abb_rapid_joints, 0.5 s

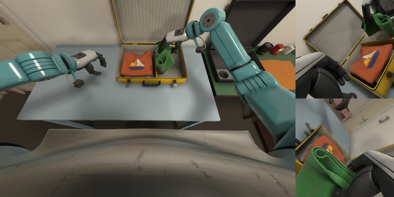R joints 59 27 -40 84 70 -69 -45, 589 -110 166, 25 6 -97, 24 96 13, 20, tips 16 31 124, 21 67 125, 4 65 126. L joints 67 76 -76 136 32 -47 56, 451 228 178, 24 -10 -97, -89 38 -26, 28, tips 15 -25 124, 21 -68 125, 4 -69 125. Torso joints 302. Base. Head 1 66. Camera 129 0 554, 41 0 -91, 1 -100 0
T_ROB_R: MoveAbsJ [58.6,26.6,-40.1,84.2,70.3,-69.4,-45.1], vmax, fine, tool0;
T_ROB_R: g_MoveTo 19.7;
T_ROB_R: Set_thumb [15.5,31.2,124.2];
T_ROB_R: Set_index [21.0,66.9,125.3];
T_ROB_R: Set_middle [4.2,64.9,125.7];
T_ROB_L: MoveAbsJ [66.7,76.0,-76.1,136.1,32.4,-46.5,55.6], vmax, fine, tool0;
T_ROB_L: g_MoveTo 28.3;
T_ROB_L: Set_thumb [15.2,-25.1,124.1];
T_ROB_L: Set_index [21.1,-67.9,125.1];
T_ROB_L: Set_middle [3.7,-68.8,125.4];
Set_torso [302.3];
Set_base [0.0,0.0,0.0];
Set_head [0.5,66.1];

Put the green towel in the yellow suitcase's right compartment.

T_ROB_R: MoveAbsJ [58.4,26.9,-39.7,84.3,70.9,-69.4,-45.2], vmax, fine, tool0;
T_ROB_R: g_MoveTo 19.6;
T_ROB_R: Set_thumb [15.7,31.8,124.0];
T_ROB_R: Set_index [21.0,66.8,125.3];
T_ROB_R: Set_middle [4.2,64.5,125.6];
T_ROB_L: MoveAbsJ [66.7,75.9,-76.1,136.1,32.4,-46.6,55.7], vmax, fine, tool0;
T_ROB_L: g_MoveTo 28.2;
T_ROB_L: Set_thumb [15.1,-24.7,124.3];
T_ROB_L: Set_index [21.2,-67.8,125.1];
Set_base [0.0,0.2,0.0];
